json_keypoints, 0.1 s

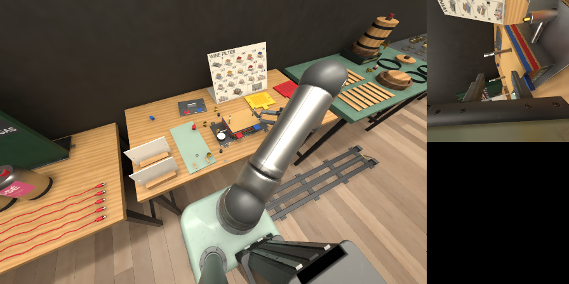R 379 -342 119, 75 62 -22, -22 -8 -97, 48. Base. Camera -3 121 676, 51 -23 -83, -41 -91 0
{"arm": {"points": [288.5, -416.7, 145.3, 386.1, -339.2, 151.8, 371.4, -344.8, 85.9]}, "base": [0.0, 0.0, 0.000]}

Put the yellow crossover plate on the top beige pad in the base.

{"arm": {"points": [316.4, -437.0, 160.2, 415.0, -359.1, 149.9, 397.2, -384.6, 78.8]}, "base": [0.0, 0.1, 0.000]}
